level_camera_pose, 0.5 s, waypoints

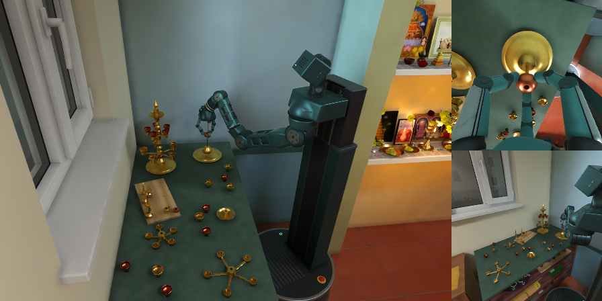R -79 868 1627, 0 100 0, 98 0 -21, 31, tips 0 -23 152, 20 12 152, -21 12 152. Base. Camera 1019, 2 51 86, 100 -3 0
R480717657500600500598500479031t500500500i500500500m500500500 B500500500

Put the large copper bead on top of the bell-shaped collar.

R480719657500600500598500479016t500512495i486491493m514490492
